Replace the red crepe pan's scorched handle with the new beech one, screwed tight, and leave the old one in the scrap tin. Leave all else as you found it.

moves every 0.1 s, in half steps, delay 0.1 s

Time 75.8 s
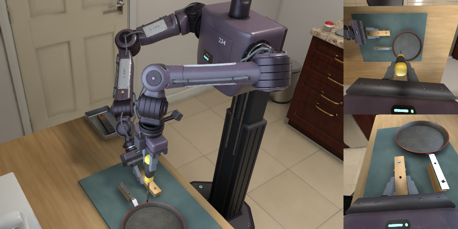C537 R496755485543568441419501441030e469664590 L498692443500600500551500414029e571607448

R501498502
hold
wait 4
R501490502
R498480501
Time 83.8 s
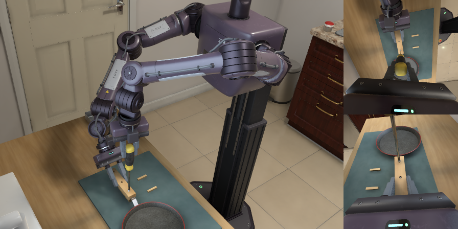C537 R473749476544568441420500440029e472660579 L481702466500600500592500539029e552606459

R501498502 L501498502500390500500
L500500500500388500500e493522494
L500498500500386500500
L502496500500386500500e492514498
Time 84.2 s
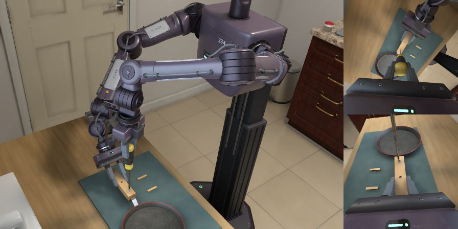C537 R473749476544568441420500440029e472660579 L480702465500600500539500592029e552611457

L501498502500388500500e494508500
L502498500498388500500e493504504
L502498500498386500500e493508502
L502498500500386500500e495500505
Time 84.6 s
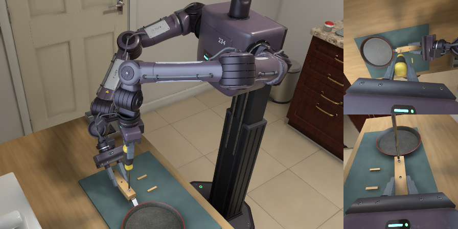C537 R473749476544568441420500440029e472660579 L480702465500600500454500589029e552612456

L504500501500388500500e495502503
L503498503498388500500e495502503
L505498503500386500500e495500505
L503498503500386500500e495504503
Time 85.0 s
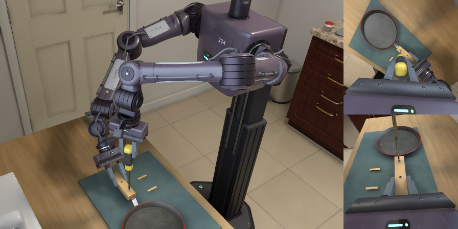C537 R473749476544568441420500440029e472660579 L481702465500600500402500522029e552613456

L504498501500386500500e493506502
L504498501500386500500e493504502
L505498503500388500500e495498505
L505498505500388500500e495502503
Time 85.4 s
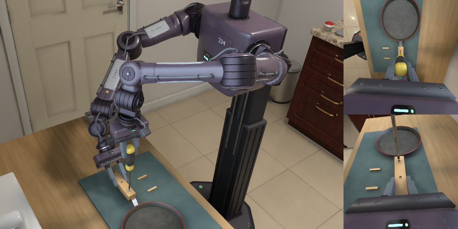C537 R473749476544568441420500440029e472660579 L481702465500600500421500439029e553613455

L503496505500386500500e493502504
L503498503500386500500e491508502
L503498505500388500500e493502504
L503498505500394500500
